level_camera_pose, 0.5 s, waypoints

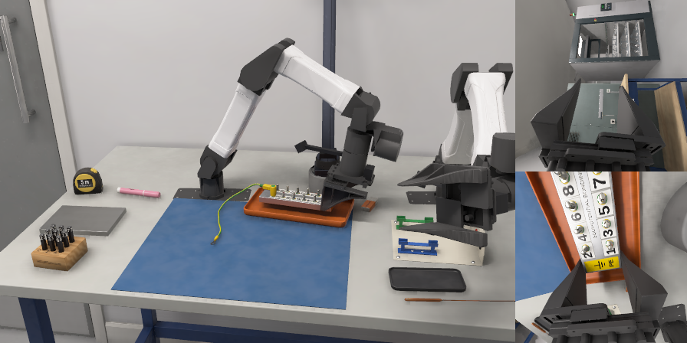R 142 628 1210, -15 99 2, 34 3 94, 60. L 212 413 768, -88 -10 -47, 4 96 -28, 65. Camera 1513, -2 41 91, 100 4 0
R535657552485599502534503594060 L553603442412490453504596472065

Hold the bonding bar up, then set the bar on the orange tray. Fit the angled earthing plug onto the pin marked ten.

R535660552487599503533502595075
